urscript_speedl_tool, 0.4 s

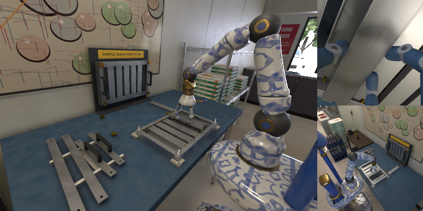R 180 379 722, 5 100 -4, -67 0 -75, 47, tips 0 -38 147, 23 17 144, -23 17 144. Base. Camera 1301, 3 39 92, 100 -7 0

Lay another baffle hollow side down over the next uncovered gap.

speedl(in_tool([0.000, 0.001, 0.003, 0.01, 0.01, 0.00]), a=5)
rq_move(197)
set_thumb([0.000, 0.000, 0.000])
set_index([0.003, -0.001, 0.000])
set_middle([0.000, 0.000, 0.000])
set_base([0.000, 0.000, 0.000])
